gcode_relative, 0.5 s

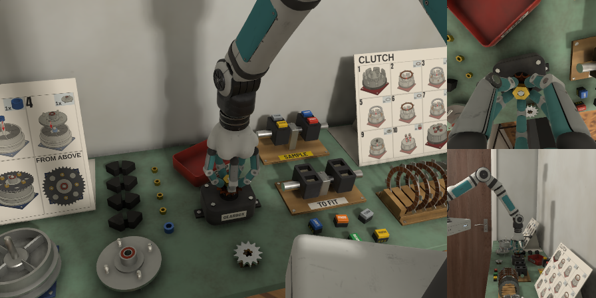R 507 316 98, 0 0 -100, -69 -73 0, 29, tips 0 -23 146, 22 -7 147, 13 18 147, -13 18 147, -21 -7 147. Base. Camera -124 272 664, 79 8 -61, 13 -99 4

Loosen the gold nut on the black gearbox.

G91 G1 X-0.4 Y-0.2 Z0.8 A-0.1 B0.1 C19.1 S8.8
M100 (thumb) 0.0 8.6 -4.5
M100 (index) -10.2 3.2 -7.3
M100 (middle) -7.6 -10.6 -7.1
M100 (ring) 7.3 -9.7 -6.4
M100 (little) 13.1 4.5 -6.9
